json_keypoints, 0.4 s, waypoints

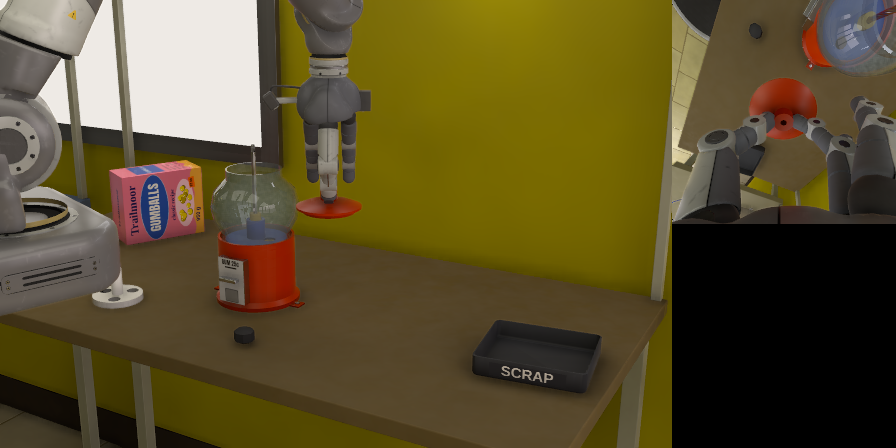R 564 25 235, -1 0 -100, 63 78 0, 19, tips 0 -23 175, 30 96 176, 0 19 177, -30 94 176. Camera -275 -1084 591, 58 76 -29, 79 -61 -1
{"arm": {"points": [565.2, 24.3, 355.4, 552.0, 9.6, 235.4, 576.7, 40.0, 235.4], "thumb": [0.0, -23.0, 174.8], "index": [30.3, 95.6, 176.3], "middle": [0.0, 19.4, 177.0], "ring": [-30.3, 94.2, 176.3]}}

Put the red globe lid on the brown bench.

{"arm": {"points": [560.6, -22.7, 224.3, 550.3, -29.5, 104.3, 570.4, -15.7, 104.2], "thumb": [0.0, -3.8, 167.0], "index": [30.3, 95.4, 176.4], "middle": [0.0, -9.1, 164.2], "ring": [-30.3, 94.1, 176.3]}}
